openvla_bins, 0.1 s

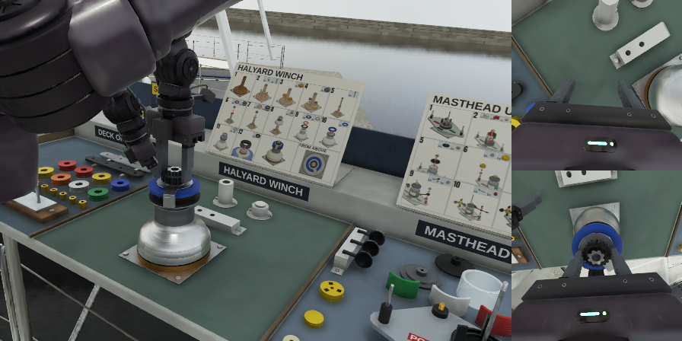R -163 3 805, -8 93 37, 85 26 -47, 51. L -244 22 1030, 31 81 50, 39 37 -84, 80. Base. Camera 501, 8 -93 -37

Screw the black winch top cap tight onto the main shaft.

129 128 128 125 167 143 95 128 128 128 128 128 128 186 128 128 128
